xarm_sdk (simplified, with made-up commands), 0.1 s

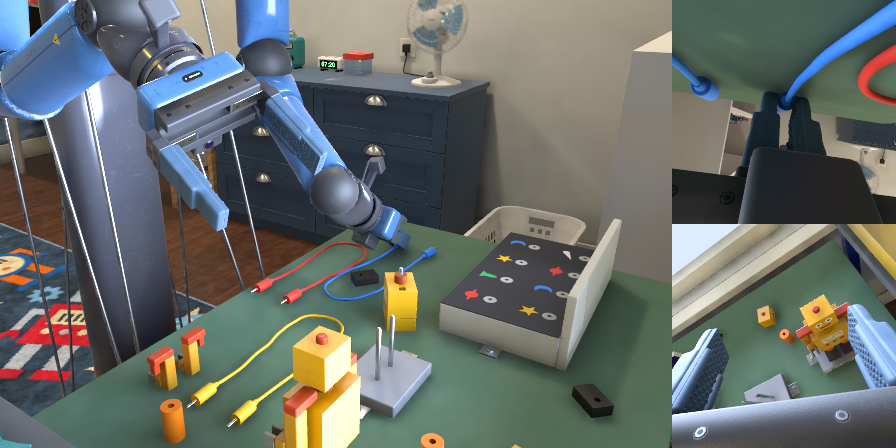R 457 -241 292, 82 -6 -58, -25 -93 -26, 94. L 318 273 19, 10 78 -62, -99 13 -1, 12. Base. Camera 768 -595 444, -52 77 -38, 83 56 0
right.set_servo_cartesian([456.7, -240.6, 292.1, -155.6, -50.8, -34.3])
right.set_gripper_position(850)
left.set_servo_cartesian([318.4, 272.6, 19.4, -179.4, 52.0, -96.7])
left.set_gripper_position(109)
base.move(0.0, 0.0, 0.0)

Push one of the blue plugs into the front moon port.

left.set_servo_cartesian([318.4, 272.6, 23.3, -179.4, 52.0, -96.8])
left.set_gripper_position(0)
base.move(0.1, -0.1, 0.0)
